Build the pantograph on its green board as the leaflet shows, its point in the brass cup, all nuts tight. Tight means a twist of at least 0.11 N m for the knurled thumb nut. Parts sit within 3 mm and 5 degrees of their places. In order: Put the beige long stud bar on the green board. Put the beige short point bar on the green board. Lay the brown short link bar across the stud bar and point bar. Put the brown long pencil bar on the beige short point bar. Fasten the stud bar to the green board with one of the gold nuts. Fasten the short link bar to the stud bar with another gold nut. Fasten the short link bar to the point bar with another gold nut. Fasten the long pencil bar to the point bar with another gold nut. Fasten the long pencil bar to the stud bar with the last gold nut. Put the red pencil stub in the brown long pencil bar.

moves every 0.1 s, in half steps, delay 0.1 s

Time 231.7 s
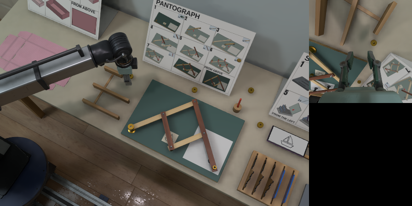C566 R460785408500600500484500599040e436729400

R497556555500428500500
R498554532
R500536514500482500500
hold
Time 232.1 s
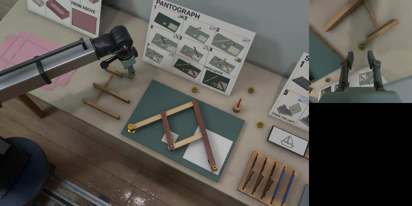C566 R459793417501600500448501585040e436736407

hold
hold
hold
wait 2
R497514500501500501500
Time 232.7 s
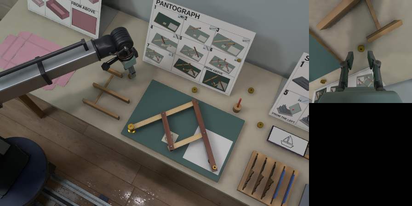C566 R459794417501600500446501584040e436737407

R496526501
R496540501
R499544501
R499544501
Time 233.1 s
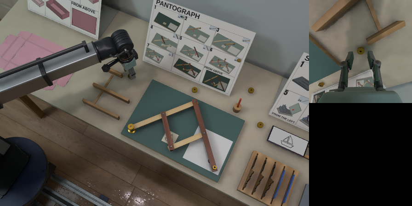C566 R459799417500600500446500584040e436741407

R499540501500498500500
R500526500
R500514500
hold
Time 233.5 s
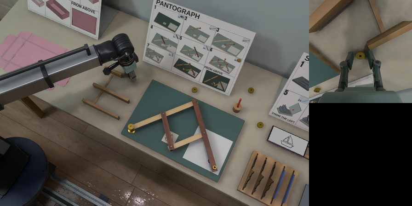C566 R459804417500600500446500584040e436745407

hold
R500502500500500500460
hold
R500500500
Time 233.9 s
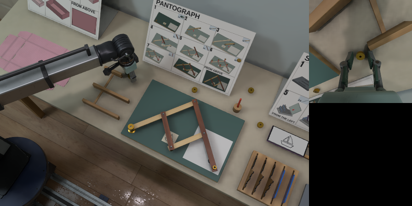C566 R459805417500600500446500584034e436746407

hold
hold
hold
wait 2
R500480500
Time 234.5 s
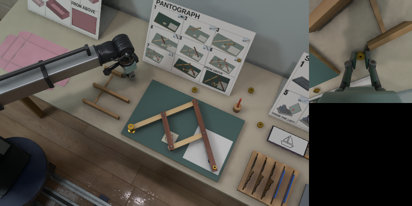C566 R459805417500600500446500584022e436746407

R501458499500498500500
R506424489500486500500
R516402476500470500500
R532400453500436500500
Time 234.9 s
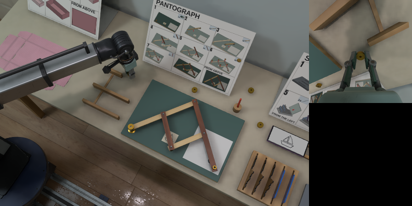C566 R459795416500600500440500580022e437738406

R548416432500406500500
R560444415500382500500
R567468405500370500500
R570486403500364500500
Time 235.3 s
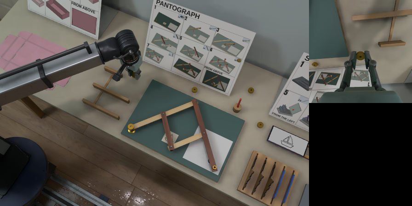C566 R467784406500600500410500544022e442729398

R572494401499362499500
R570498400499362499500
R570498400499362499500
R570500400499362499500
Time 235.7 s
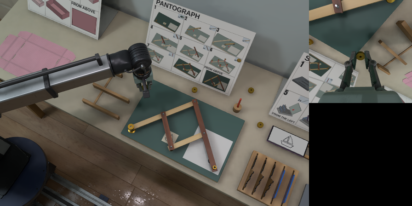C566 R478783390500600500404500471022e453727385

R570500400499362499500
R567500405500368500500
R561500414500378500500
R550502430500402500500
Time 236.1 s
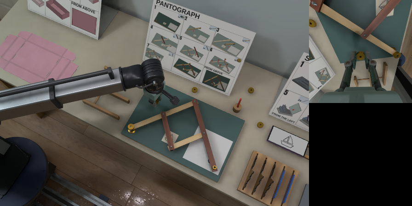C566 R490783373500600500456500410022e466727369

R535504450500428500500
R519504471500458500500
R509504486499478499500
hold
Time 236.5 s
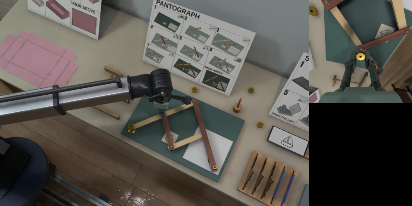C566 R495784367500600500486500401022e470728363

hold
R501500499
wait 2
R500506500
R500514500
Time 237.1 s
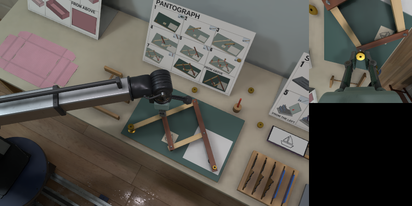C566 R495784366500600500488500401022e470728363

R503520500501500501500
R503522500
R503520500
R500518500
